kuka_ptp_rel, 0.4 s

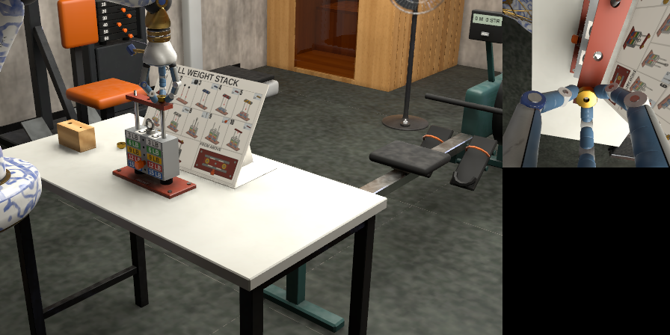R joints 38 23 17 85 -7 74 -5, 494 -203 261, 0 0 -100, 97 -26 0, 23, tips 0 -20 146, 17 10 146, -15 10 145. Torso joints 513. Base. Camera -611 -1532 773, 68 62 -39, 67 -74 0

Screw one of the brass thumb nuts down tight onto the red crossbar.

PTP_REL {A1 -5.79, A2 -0.77, A3 -8.00, A4 0.29, A5 3.26, A6 -0.18, A7 45.35}
GRIP(7.7)
